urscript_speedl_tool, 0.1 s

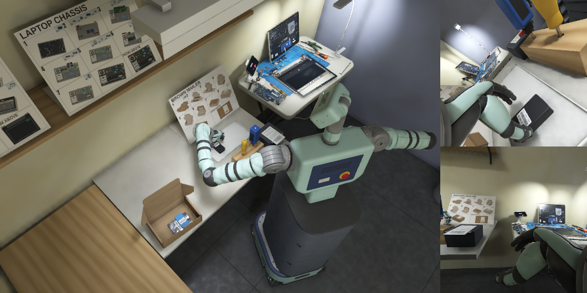R 609 1497 1186, -73 67 -10, -34 -23 91, 54, tips 13 6 105, 18 73 105, 4 73 105. L -2 1542 1156, 2 100 2, -73 2 -68, 55, tips 13 -5 105, 18 -73 105, 3 -73 105. Base. Camera 1597, 1 81 59, 100 -1 0

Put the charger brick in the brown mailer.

speedl(in_tool([0.000, 0.000, 0.000, 0.00, 0.00, 0.00]), a=5) # right
rq_move(82) # right
set_thumb([0.000, 0.000, 0.000]) # right
set_index([0.000, 0.000, 0.000]) # right
set_middle([0.000, 0.000, 0.000]) # right
speedl(in_tool([0.002, 0.003, 0.076, 0.00, 0.01, -0.04]), a=5) # left
rq_move(79) # left
set_thumb([0.000, 0.000, 0.000]) # left
set_index([0.000, 0.000, 0.000]) # left
set_middle([0.000, 0.000, 0.000]) # left
set_base([0.000, 0.000, 0.00])
